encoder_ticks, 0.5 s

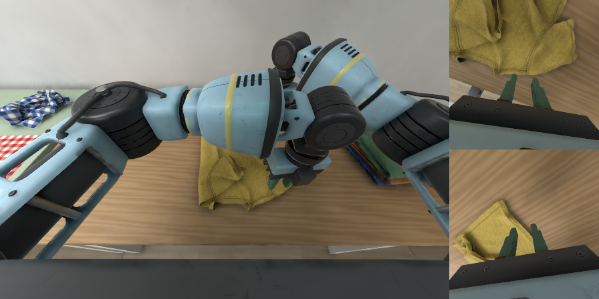R joints 115 21 -73 65 74 -95 63, 662 -164 878, 10 1 -100, -38 -93 -5, 28. L joints 122 -11 -87 87 91 -96 108, 379 -138 878, -1 5 -100, 16 -99 -5, 31. Torso joints 336. Base. Head 0 52. Camera 212 0 1229, 62 0 -79, 0 -100 0
3355,2289,1218,2784,2896,962,2768,28,3431,1923,1062,3042,3080,953,3271,31,336,0,0,2048,2049,2639

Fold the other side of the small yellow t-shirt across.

3355,2289,1218,2784,2896,963,2767,28,3431,1923,1062,3040,3080,953,3271,31,336,5,-86,2138,2051,2638
